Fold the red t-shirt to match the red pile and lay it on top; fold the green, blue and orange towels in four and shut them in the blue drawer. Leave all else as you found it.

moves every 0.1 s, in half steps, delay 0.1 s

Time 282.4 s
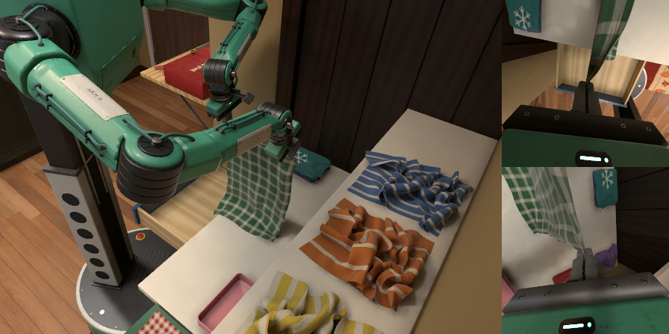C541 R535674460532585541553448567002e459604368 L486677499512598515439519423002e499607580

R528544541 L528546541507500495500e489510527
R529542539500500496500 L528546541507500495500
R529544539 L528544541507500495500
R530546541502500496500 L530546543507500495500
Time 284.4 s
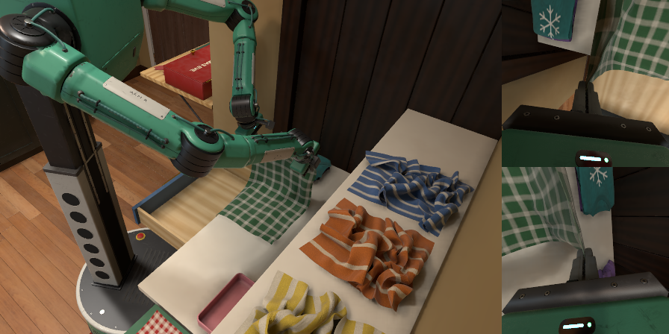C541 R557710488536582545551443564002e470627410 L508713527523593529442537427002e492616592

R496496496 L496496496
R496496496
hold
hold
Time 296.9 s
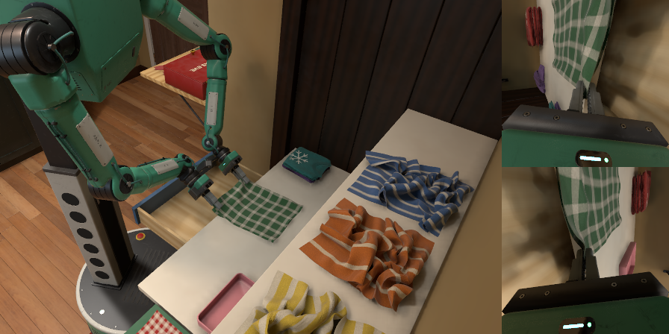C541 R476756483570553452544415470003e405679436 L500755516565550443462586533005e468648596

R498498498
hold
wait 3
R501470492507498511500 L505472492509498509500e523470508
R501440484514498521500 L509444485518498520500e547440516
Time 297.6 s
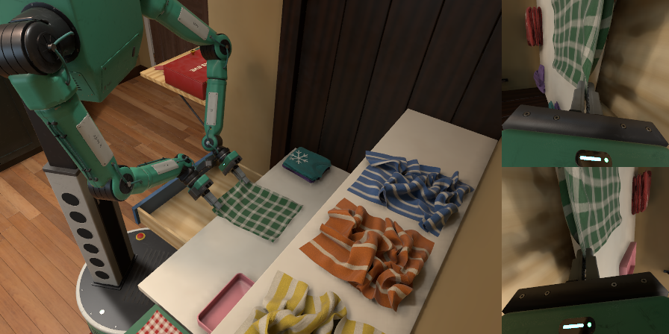C541 R476756483569554452545416469003e405679433 L500755516565551444461586534005e470646596

R500428478518498526500 L508430479522500526500e555426515
R498430480518500526500 L502430480520502524500e547430514
R494428483516502524500e503496450 L496428482518502522500e541434512
R487428485514502523500e502494456 L489428485516502520500e535440507
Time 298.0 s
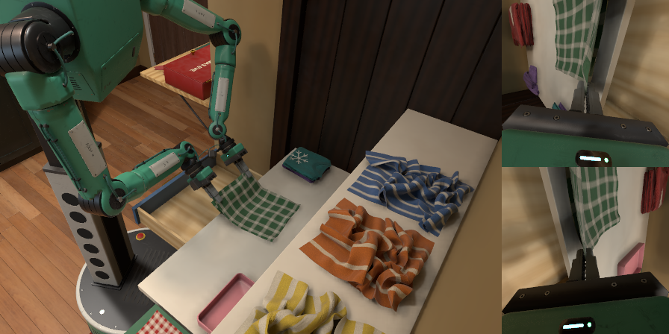C541 R476740479557572462560431459003e404679418 L502740512554569453448572546005e480631600

R484426482516500524500 L484426482516500520500e534440501
R480426478516500522500 L480424480514500517500e530446497
R478430476514500521500 L478426476515500515500e529450495
R476432476512500521500 L478428476515500515500
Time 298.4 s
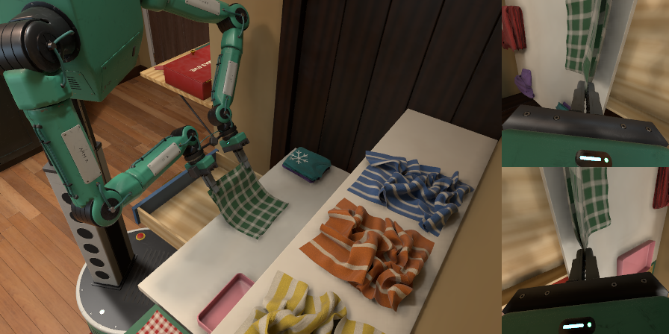C541 R473724475544585471570448452003e402677410 L499724508544581461439559553005e486619600

R478436478512502519500 L476436478513500515500
R476446482512502517500 L476446482511500515500
R469452487510500517500 L471452487511500513500
R462456494510500517500 L462456494511500511500e515474485
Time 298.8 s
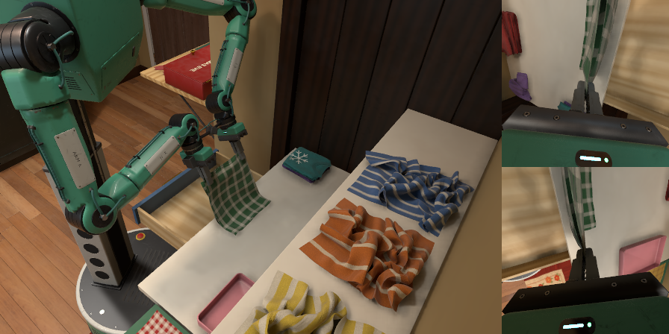C541 R468711471530593480577463447003e401677406 L494711504535588469433547558005e493609595

R451460504510500517500 L451460504511500511500e504488502
R443464511510500517500 L445460511511500511500e499490506
R442470517509500515500 L440468517509500511500e502486504
R440476521507500513500 L440476519507500509500e500492504
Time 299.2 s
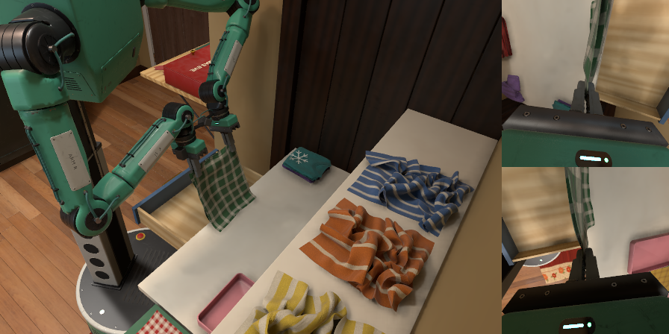C541 R457702472518598488581478445003e396678407 L483702505527593476430536561005e493606596

R444486521505502509500 L442486521505500507500
R446494523504502504500 L446494521506500505500
R447502525502500502500 L445502525504500504500
R445508527 L445508529504500504500
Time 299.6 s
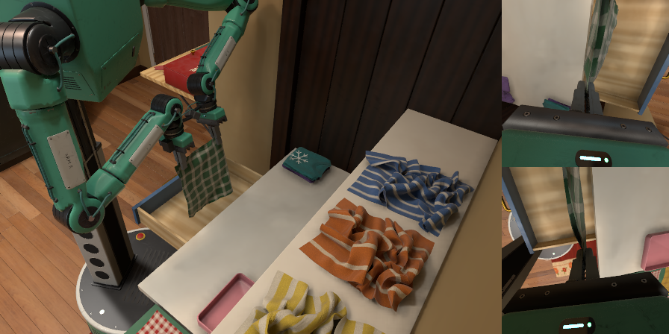C541 R444700478513599492581485444003e390679410 L470700511522595480428530563005e491608599

R447512527500500502500 L449512529e478528524
R453514528 L453514526502500502500e469536529
R466518521 L464516521e474530524
R474522516 L472520516e483520512
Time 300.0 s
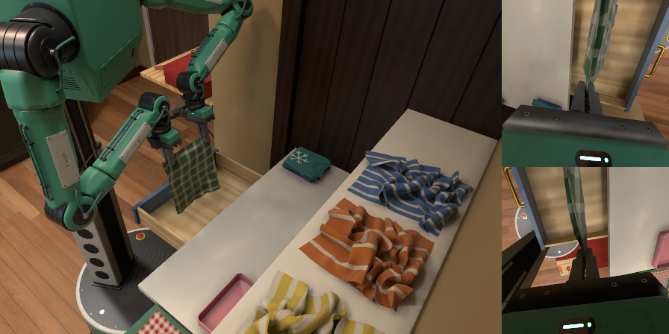C541 R435703484512599492581485444003e384680413 L461703517521596481428528563005e486615605

R481530510500500498500 L481530510502500500500e487522507
R485538507498500496500 L487538507e479532510
R490546503497500494500 L489546505e470540515
R492548503495500491500 L491548505
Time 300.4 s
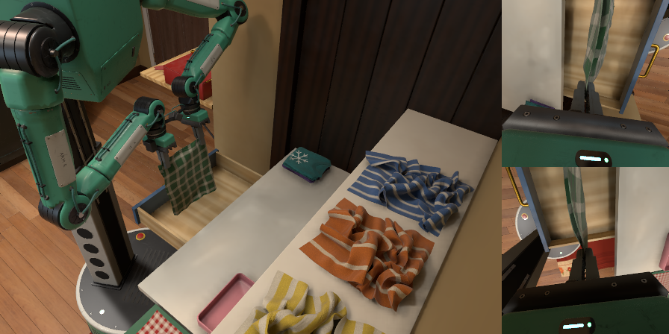C541 R431711486514599490581483444003e381680412 L457710519521596482428527563005e481622607

R496530502 L494530501
R498508500 L498508500
L498500498
hold
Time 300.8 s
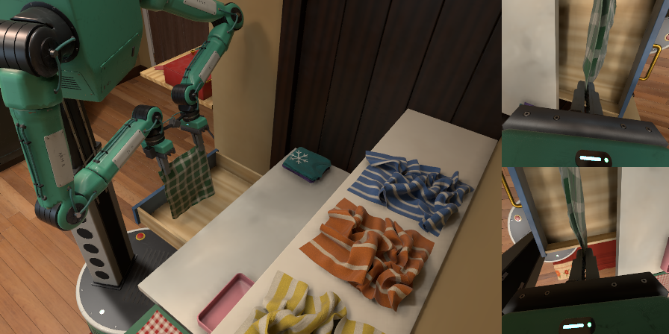C541 R431716487517598488580479444003e380680412 L457716520521596482428528563005e479624607

hold
hold
hold
hold
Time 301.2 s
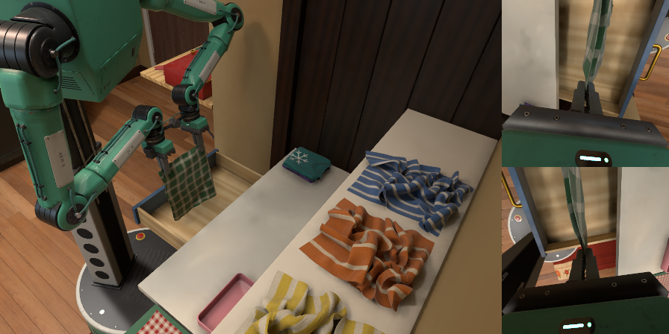C541 R431716487517598488580479444003e380680412 L457716520521596482428528563005e479624607

hold
hold
hold
hold
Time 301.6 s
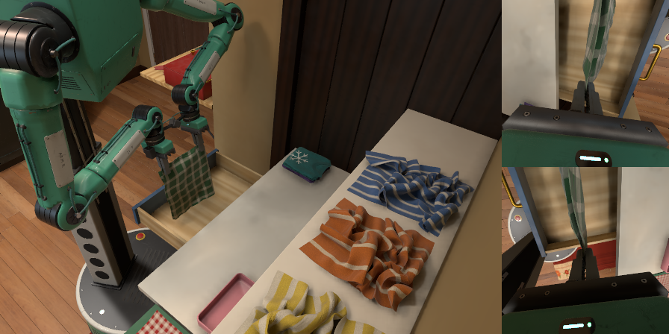C541 R431716487517598488581479444003e380680412 L457716519521596482428528563005e479624607

hold
hold
hold
hold
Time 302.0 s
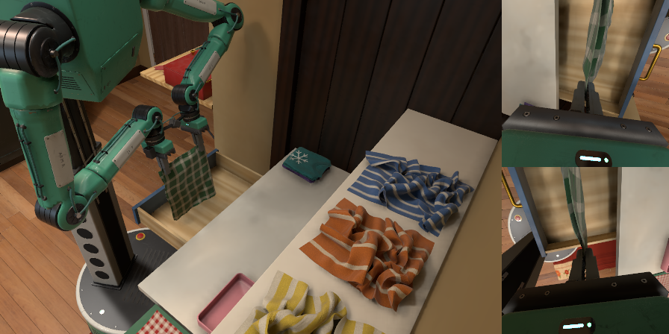C541 R431716487517598488581479444003e380680412 L457716519521596482428528563005e479624607

R496510500 L492508503507500509500
R494520501 L487518507513500515500
R496526500 L489524505511500513500
R500526498 L494526501505500507500
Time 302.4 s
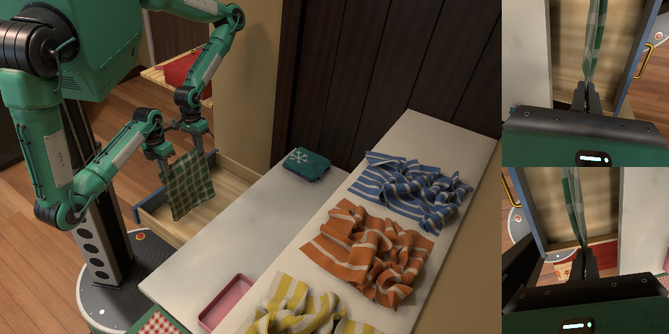C541 R430720487517598488581479444003e380680412 L455719521513598488426518565005e481624604

R505526494 L500526498504500504500
R509528491 L505526494
R520528484500500498500 L517528486500500498500
R530530477498500498500 L530530477496500496500
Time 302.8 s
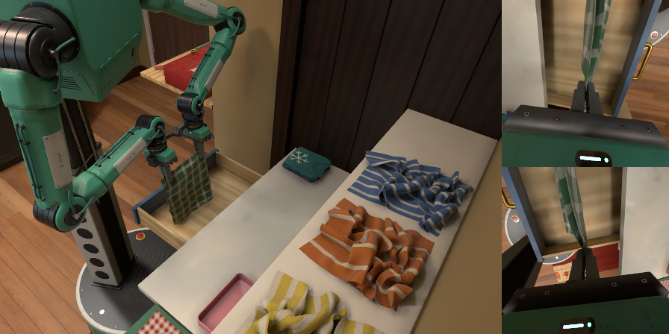C541 R433726485518598488580479444003e380679410 L457726519512599489426516565005e482627601

R534530475498500496500 L539530473496500496500
R535534473498500496500 L539532471497500494500
R535536473498500496500 L539536471495500493500
R534536475496500496500 L539538471494500495500e507514472
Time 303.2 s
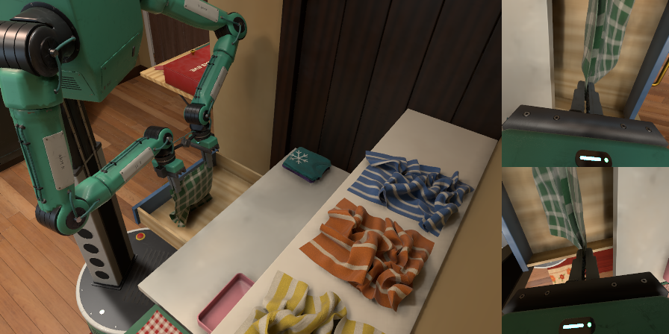C541 R441734479520597486580476445003e384679407 L466734513516598486427521564005e482631596

R534538475496500496500 L539538471496500496500e509514469
R534538475498500496500 L539536473497500494500e505516470
R535538473498500496500 L537538473495500493500
R534538475497500494500e523496490 L537536473495500493500
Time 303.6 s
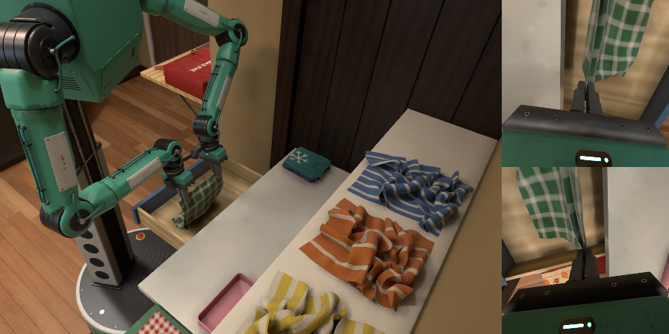C541 R449743474523596484579472445003e387678405 L475743507520596482428526564005e483634589

R534538475497500494500 L536536475495500493500
R534536475497500494500 L534536475495500493500
R532536477497500494500 L534538475495500493500
R528534479496500496500 L530534479495500493500
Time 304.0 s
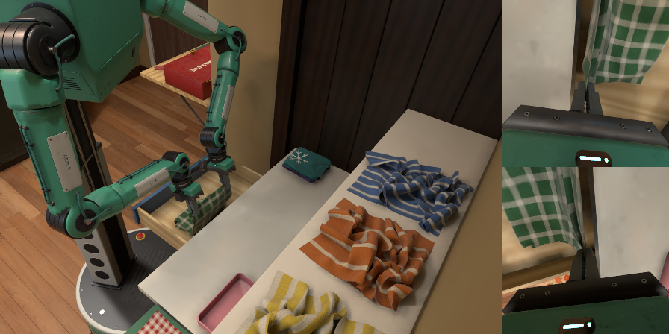C541 R458753468527594481578467446003e392678404 L484753501524595478429533562005e482639583

R517520486 L517518488
L505504494
hold
L498498502
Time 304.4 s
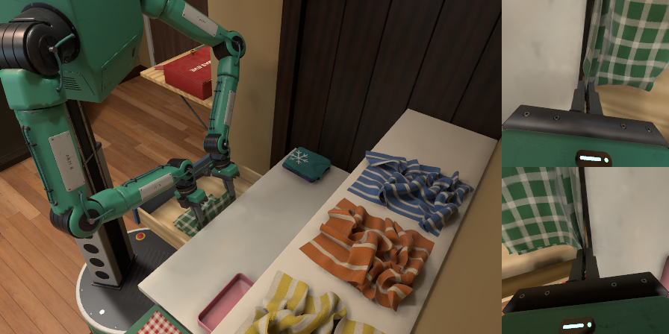C541 R460755467528594481577466447003e393678405 L486754499526594477429534562005e481641582

hold
hold
hold
R487504513498500496500 L485504511498500498500
R472510523497500494500 L474508522496500496500
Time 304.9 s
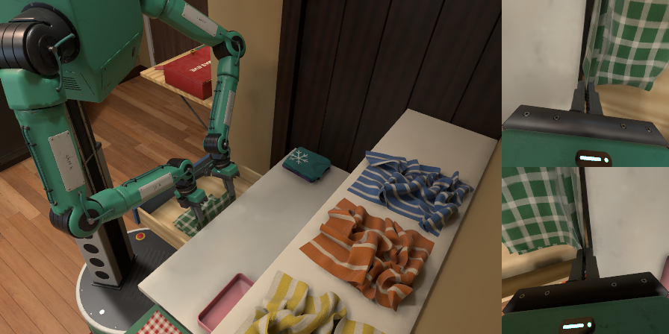C541 R459755468529594480577465447003e392678405 L485755500526594477429535562005e480642583

R465514529497500494500 L467512527495500493500
R465516529497500494500 L467516529495500493500
R465522529495500493500 L467520527495500493500
R463528531497500494500 L467524527497500494500
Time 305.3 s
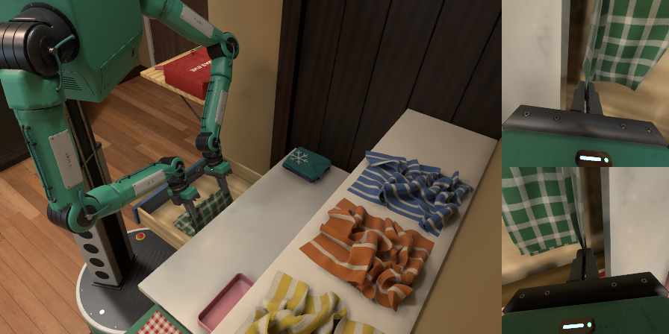C541 R451759474533591477575459448003e388680411 L478758507530592473431540560005e473646590

R463532529497500494500 L467530527497500494500
R465534529497500494500 L469534527495500493500e466522517
R467536527495500493500 L470534525495500493500
R470536525495500493500 L472534521495500493500
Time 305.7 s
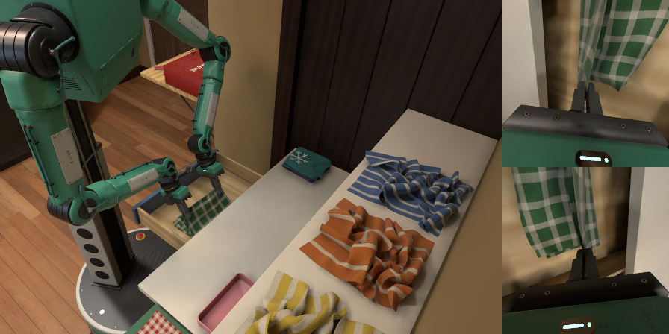C541 R444767481538589474573454449003e385681419 L471766513534589470433545559004e465651594

R472536521495500493500 L474534518493500493500
R474538520495500491500 L478536518493500491500
R478542518495500491500 L480538516493500489500
R485540515495500491500 L483536512493500491500
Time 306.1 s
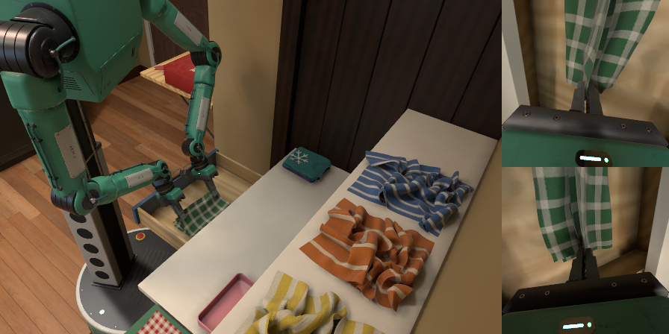C541 R438777486544585470570447452003e384682429 L466775517540585465436553556004e455658596

R491522507 L489520505
L496506500
L498500498
hold
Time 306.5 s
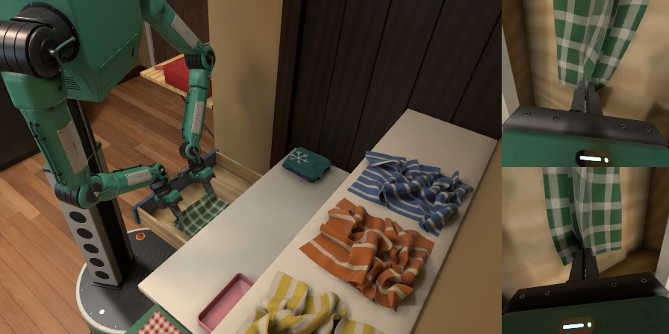C541 R438779487545584469569446452003e384682432 L465777517540584464436554555004e452660596

hold
hold
R503478494504500504500e504500476 L502476496504500502500
R507456489507500509500 L505456490507500507500
R509446485507500511500 L505446490509500511500
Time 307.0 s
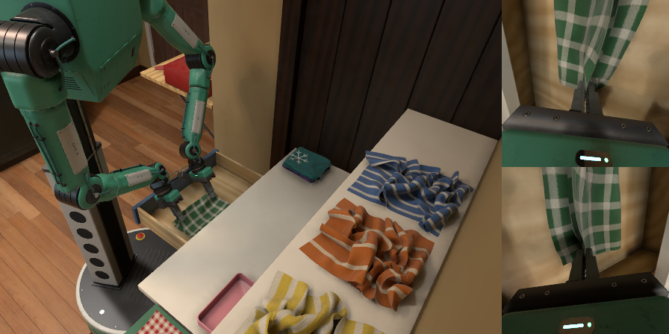C541 R438776486543586471570448451003e384682427 L466774517539585465436552556004e456657597

R505442486507500513500 L501444492511500511500e552460503
R503438492509500513500 L499442494511500513500
R499436494509500513500 L496438496511500513500
R495432493509500513500 L496432496511500513500
